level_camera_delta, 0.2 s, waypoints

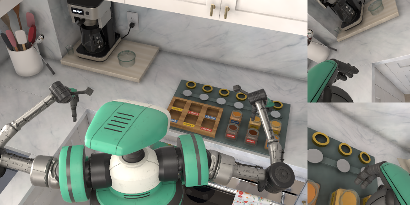R 453 1156 1089, -1 100 0, 65 0 76, 54, tips 15 12 124, 24 82 126, 6 82 125, -10 40 66, -22 39 60. L -349 1037 1018, 0 100 0, 11 0 -99, 96, tips 15 12 123, 21 -106 124, 4 -106 125, -13 -107 122, -28 -104 102. Base. Camera 1258, -1 70 71, 100 2 0

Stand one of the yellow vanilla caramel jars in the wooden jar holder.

R501515500500500500496t500503500i500497500m500497500r500500500l500500500 L500500500 B500500500
